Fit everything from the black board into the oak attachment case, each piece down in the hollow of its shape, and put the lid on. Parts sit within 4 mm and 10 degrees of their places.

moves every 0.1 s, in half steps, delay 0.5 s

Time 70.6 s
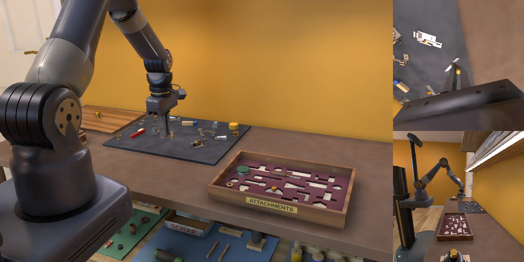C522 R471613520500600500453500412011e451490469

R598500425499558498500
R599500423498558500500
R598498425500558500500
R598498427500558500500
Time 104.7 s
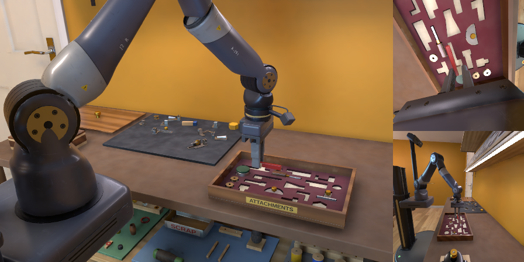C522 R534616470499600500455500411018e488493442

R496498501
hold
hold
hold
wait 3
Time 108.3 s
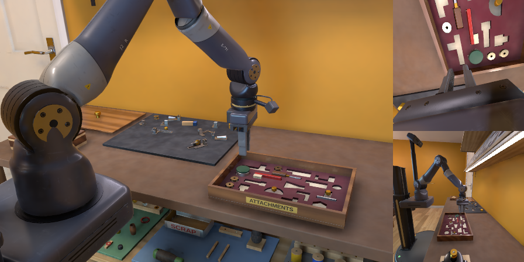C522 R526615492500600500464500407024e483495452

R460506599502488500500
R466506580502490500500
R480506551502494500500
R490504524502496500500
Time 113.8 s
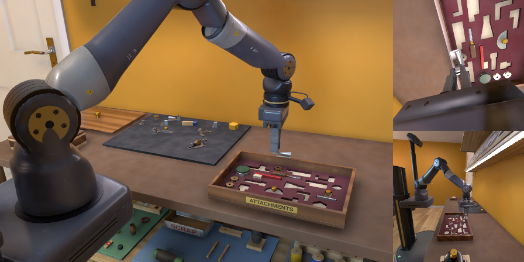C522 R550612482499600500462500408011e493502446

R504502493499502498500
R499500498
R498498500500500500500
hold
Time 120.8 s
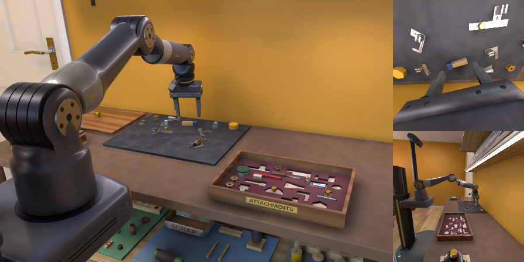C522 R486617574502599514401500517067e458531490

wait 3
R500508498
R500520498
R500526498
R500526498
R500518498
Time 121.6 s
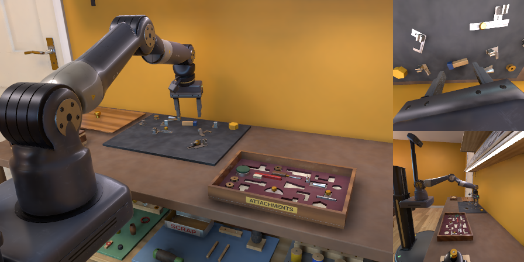C522 R486617574502599514401500517067e458531490

R499510498
hold
hold
R500498498500500500482
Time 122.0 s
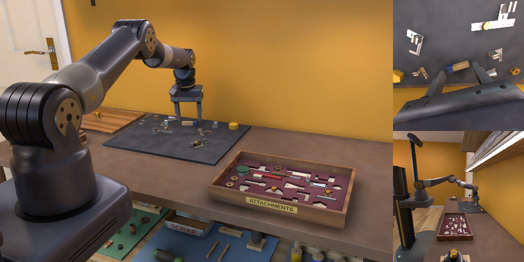C522 R486621574502599514401500517067e459534491

hold
hold
hold
hold
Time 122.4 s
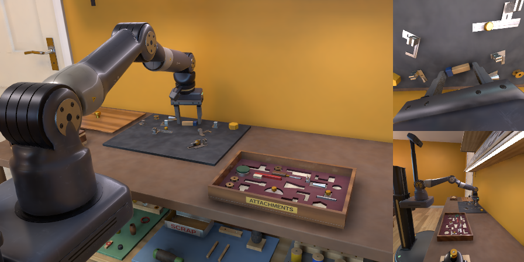C522 R486624574502599514401500517067e459536491

R500498498502500500493
hold
R500498498500500500500
hold
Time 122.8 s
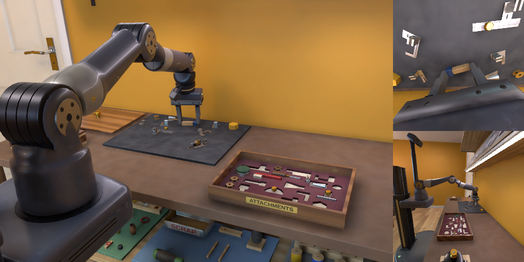C522 R486624574502599514401500517055e459536491

hold
R500486498
R501474496
R501462494
R503454488500502500500
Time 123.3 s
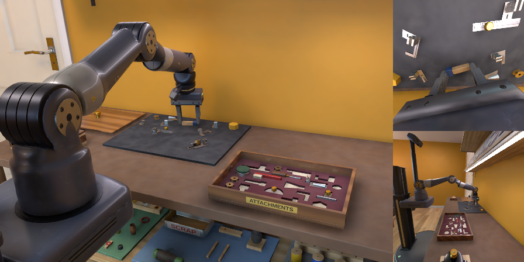C522 R486624574502599514401500517055e459535491

R512458468500504500500
R524468444500504500500
R535484416500506502500
R542494393500508502500
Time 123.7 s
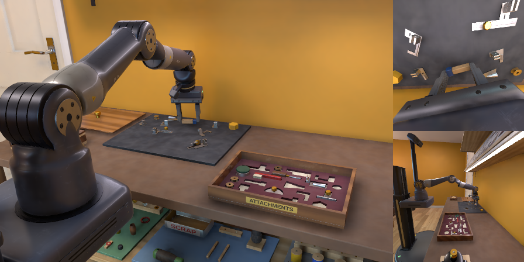C522 R486621574502599514401500517055e459534491

R549498382500510500500
R550498376498510500500
R548498376498508500500
R548498376498508500500
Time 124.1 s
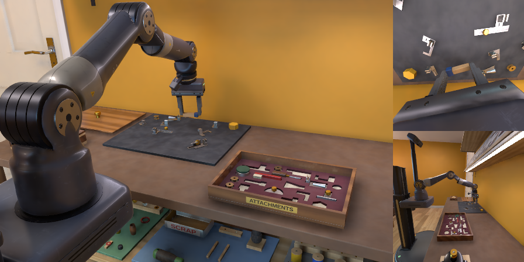C522 R489613568503599515402500519055e460521487

R550498378500510500500
R550498376500510500500
R548498378498508500500
R547500380498510500500
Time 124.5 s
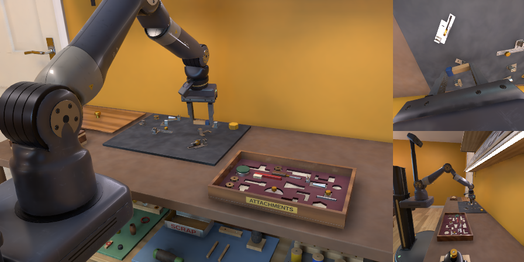C522 R499613543503599514403499526055e465504475

R547500380500510500500
R548500378500508500500
R550504376498508500500
R547508382498510500500
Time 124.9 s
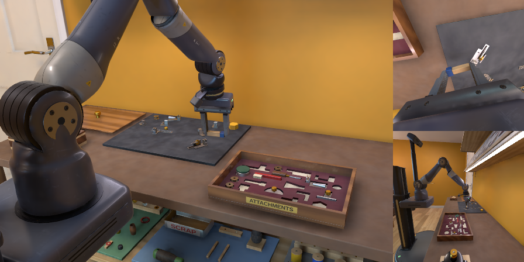C522 R510612516504599515405499532055e472493461

R539510398498508500500
R532510417498506500500
R520506449500504500500
R510504474
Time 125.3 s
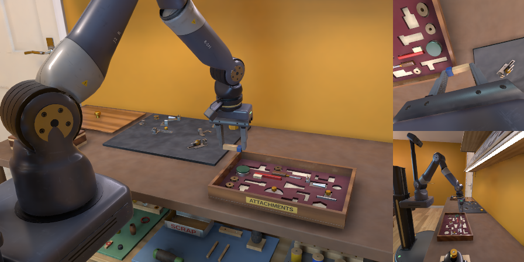C522 R521613489505599514408499539055e478488448

R502502490
hold
R498500500
hold
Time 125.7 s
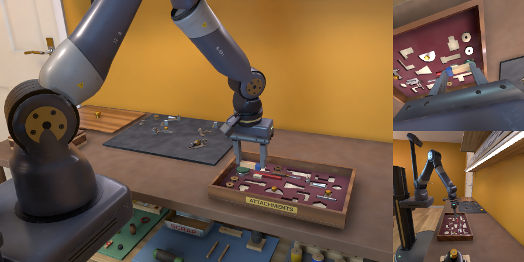C522 R530615467506599514410499544055e485487436

hold
hold
R498500501
hold
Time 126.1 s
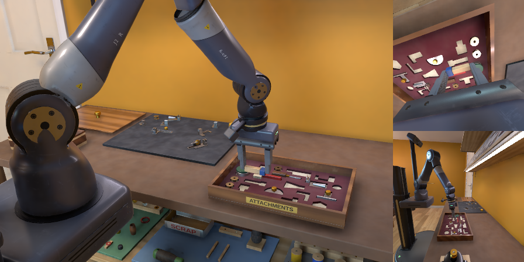C522 R531616464506599514411499545055e486487435

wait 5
R500512498
R500526498
R500528498
R500524498
R498520500
R500512500
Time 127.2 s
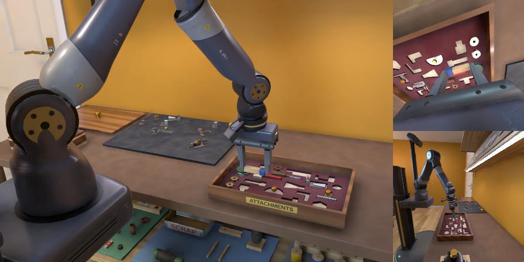C522 R531616464506599514411499545055e486487435

R500508500
R498506500
hold
R498500500
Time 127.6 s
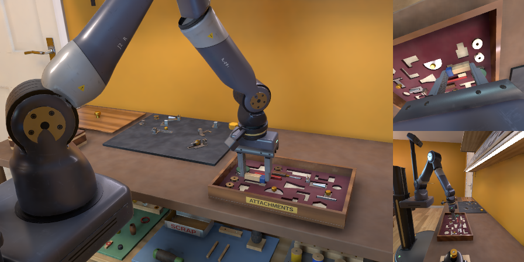C522 R531622464506599514411499545055e489491436

hold
hold
R498500500500498500510
R498500500500498500506
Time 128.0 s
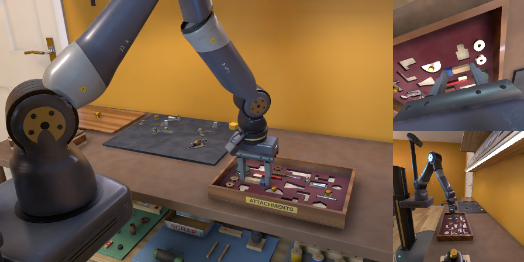C522 R531624464506599514411499545055e491493437

R500500498500500500500
R500500498
R500494500
R500486500
R500474502
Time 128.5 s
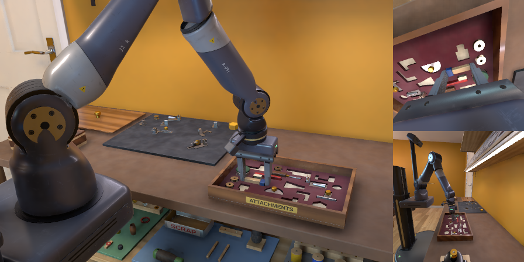C522 R531624464506599513410499544059e490493437

R497466503502502499500
R495464519502500499462
R490470543502498499500
R485482572504496499500
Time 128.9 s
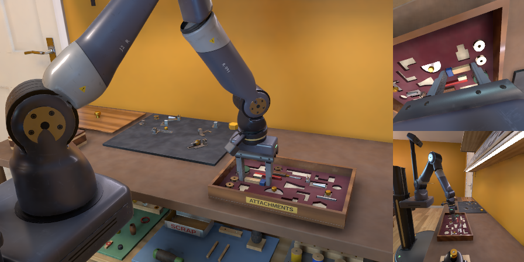C522 R531624464506599513410499544061e490493437

R480492598505496497500
R476498616505496497500
R473498627504494499500
R471498627504494499500
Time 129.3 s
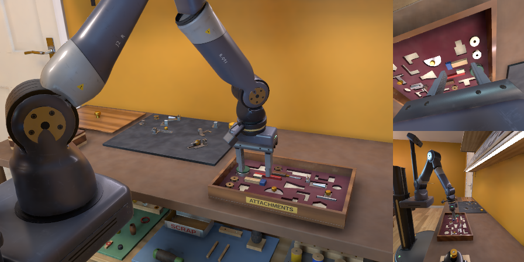C522 R531617466507599514410500545057e487488436

R471498627507494498500
R473498627507494498500
R473498627507494498500
R474500625506494499500
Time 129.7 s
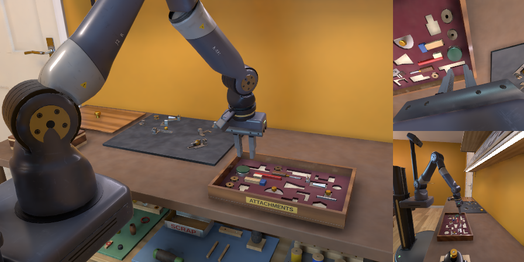C522 R527615486508598517409500542023e482490446

R474500625506494499500
R474500625507494498500
R475500621505494497500
R475502613504494499500
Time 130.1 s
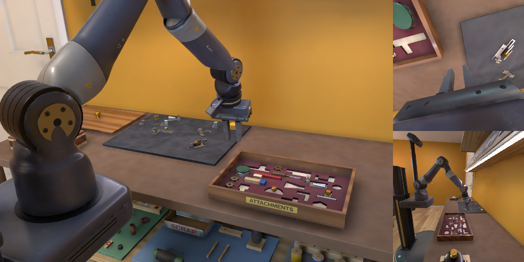C522 R521615515508597521407500538023e477496459

R479506596504496499500
R486504569504496499500
R492502535
R499500514
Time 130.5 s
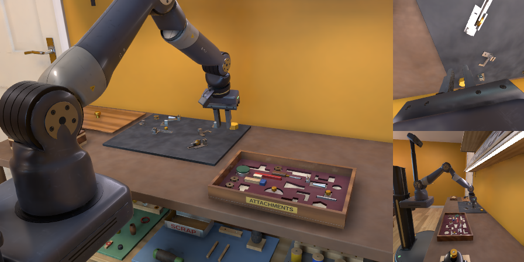C522 R515615542508597525406500534023e473507472

hold
hold
hold
hold
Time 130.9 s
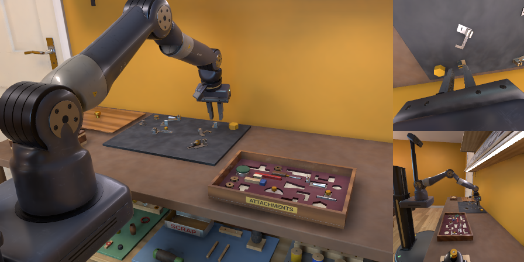C522 R511616564508596527405500530023e470521482

hold
R501498496
hold
hold
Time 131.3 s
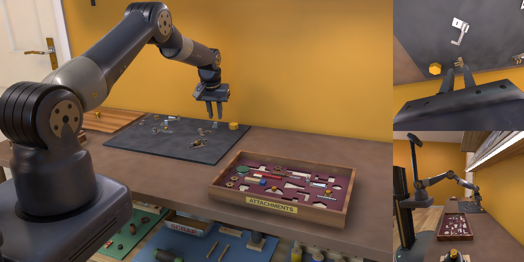C522 R510617566508596528405500530023e470523483

hold
R500508498
R500518498
R500522498
R500520498
R499514498
R499508498
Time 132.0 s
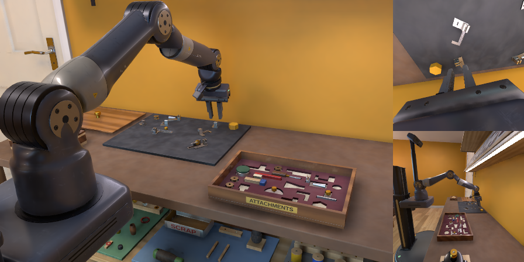C522 R511617566508596528405500530023e470523483

hold
R500500498
R500498498500500500484
hold
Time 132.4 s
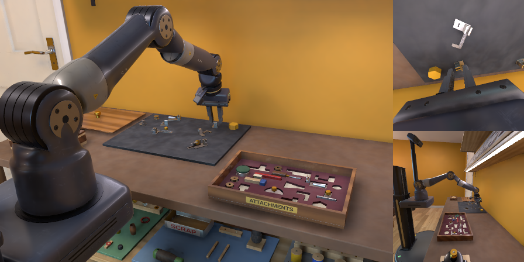C522 R511621566508596528405500530023e470526483

hold
hold
hold
hold
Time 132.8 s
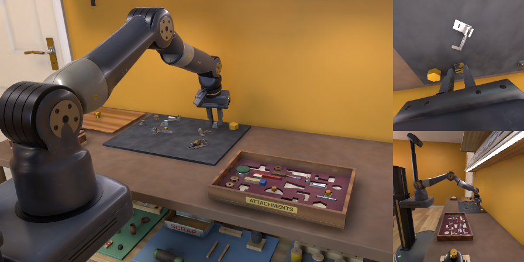C522 R511622566508596528405500530023e470527483

R500488498
R500474498
R501460496
R502454490500498500500
R509458469500492500500
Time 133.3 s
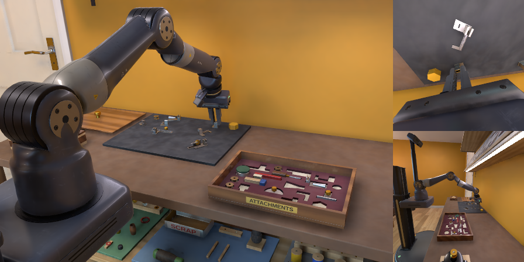C522 R511622566508596528405500530012e471527483

R517470445500482500500
R526482416500472500500
R534494395500466500500
R539498382500464500500
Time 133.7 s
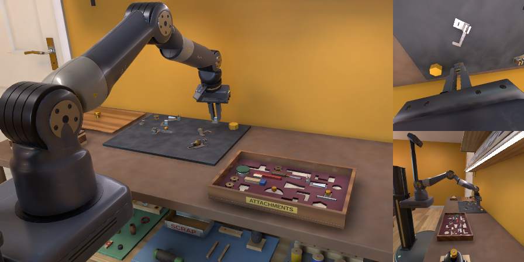C522 R511616565508596528404500530012e470524483

R537498379500462500500
R538498377500460500500
R537498379498460501500
R538500377498460500500
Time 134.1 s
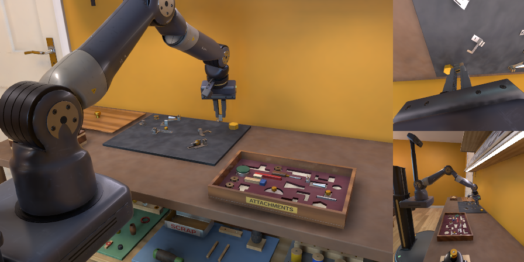C522 R515611551504596529401500513012e473512476

R538500377500460500500
R538498375500460500500
R540498376498460500500
R537500379498460500500
